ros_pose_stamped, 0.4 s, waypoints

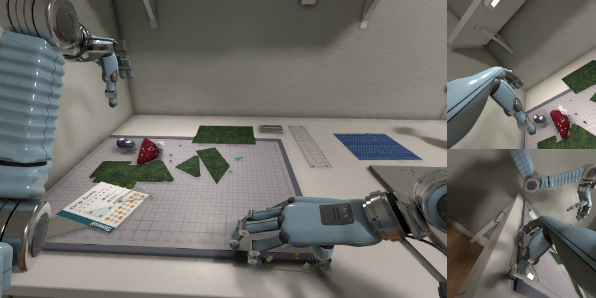R 467 -84 20, 21 3 -98, 13 99 6, 108, tips 16 28 126, 27 132 130, 7 174 125, -13 171 118, -28 156 103. L 747 280 244, 25 3 -97, -96 -13 -25, 108, tips 16 -23 126, 25 -155 127, 7 -155 127, -11 -156 122, -28 -156 103. Head 3 28. Camera 199 5 373, 88 5 -47, 5 -100 0
right_pose: {position: {x: 0.4669, y: -0.0844, z: 0.0204}, orientation: {x: 0.070, y: 0.992, z: 0.025, w: 0.102}}
right_gripper: {position: 0.1080}
right_thumb: {thumb_x: 0.0165, thumb_y: 0.0282, thumb_z: 0.1264}
right_index: {index_x: 0.0268, index_y: 0.1316, index_z: 0.1303}
right_middle: {middle_x: 0.0066, middle_y: 0.1740, middle_z: 0.1249}
right_ring: {ring_x: -0.0129, ring_y: 0.1711, ring_z: 0.1180}
right_little: {little_x: -0.0280, little_y: 0.1559, little_z: 0.1030}
left_pose: {position: {x: 0.7472, y: 0.2802, z: 0.2445}, orientation: {x: -0.748, y: 0.652, z: -0.085, w: 0.097}}
left_gripper: {position: 0.1080}
left_thumb: {thumb_x: 0.0161, thumb_y: -0.0227, thumb_z: 0.1263}
left_index: {index_x: 0.0249, index_y: -0.1552, index_z: 0.1273}
left_middle: {middle_x: 0.0065, middle_y: -0.1551, middle_z: 0.1273}
left_ring: {ring_x: -0.0114, ring_y: -0.1558, ring_z: 0.1225}
left_little: {little_x: -0.0280, little_y: -0.1557, little_z: 0.1031}
head: {pan: 0.051, tilt: 0.490}

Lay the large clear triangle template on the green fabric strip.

right_pose: {position: {x: 0.4669, y: -0.0844, z: 0.0204}, orientation: {x: 0.077, y: 0.991, z: 0.023, w: 0.105}}
right_gripper: {position: 0.0913}
right_thumb: {thumb_x: 0.0175, thumb_y: 0.0307, thumb_z: 0.1263}
right_index: {index_x: 0.0264, index_y: 0.1237, index_z: 0.1308}
right_middle: {middle_x: 0.0066, middle_y: 0.1734, middle_z: 0.1251}
right_ring: {ring_x: -0.0129, ring_y: 0.1712, ring_z: 0.1179}
left_pose: {position: {x: 0.7480, y: 0.2801, z: 0.2438}, orientation: {x: -0.748, y: 0.652, z: -0.085, w: 0.096}}
